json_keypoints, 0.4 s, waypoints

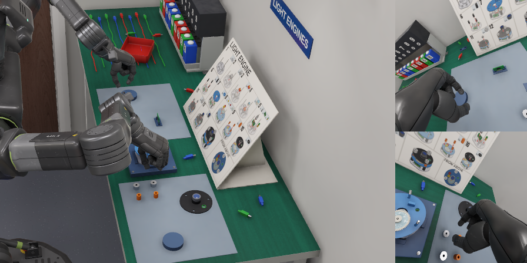R 467 -145 82, 0 0 -100, 96 -29 0, 10, tips 15 29 124, 15 65 126, 7 43 74, -10 40 66, -21 39 60. L 442 246 111, 0 0 -100, -94 -35 0, 11, tips 15 -28 124, 15 -66 125, 6 -43 74, -10 -40 66, -21 -39 59. Base. Camera 163 -1469 1246, 24 76 -60, 97 -25 8
{"right": {"points": [467.0, -144.5, 201.5, 452.1, -140.5, 81.5, 481.3, -149.2, 81.5], "thumb": [15.2, 28.8, 124.5], "index": [15.4, 65.2, 125.9], "middle": [6.6, 43.3, 74.4], "ring": [-10.0, 40.3, 66.0], "little": [-21.2, 38.9, 60.0]}, "left": {"points": [442.4, 246.6, 231.4, 427.7, 240.9, 111.4, 456.8, 251.9, 111.3], "thumb": [15.3, -28.4, 123.9], "index": [15.1, -65.7, 125.3], "middle": [6.3, -43.3, 74.3], "ring": [-9.9, -40.0, 66.1], "little": [-21.5, -39.1, 59.5]}, "base": [0.0, 0.0, 0.000]}

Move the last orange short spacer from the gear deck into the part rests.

{"right": {"points": [464.9, -88.3, 230.6, 449.5, -88.6, 110.6, 480.4, -88.3, 110.6], "thumb": [15.2, 29.1, 124.5], "index": [15.3, 65.1, 125.8], "middle": [6.6, 43.6, 74.1], "ring": [-10.0, 40.4, 66.1], "little": [-21.2, 39.2, 59.6]}, "left": {"points": [442.5, 246.3, 231.7, 427.7, 240.7, 111.7, 456.8, 251.7, 111.7], "thumb": [15.4, -28.2, 124.0], "index": [14.8, -65.2, 125.2], "middle": [6.2, -43.3, 73.9], "ring": [-9.9, -40.0, 65.9], "little": [-21.0, -39.1, 59.3]}, "base": [0.0, -0.1, 0.000]}
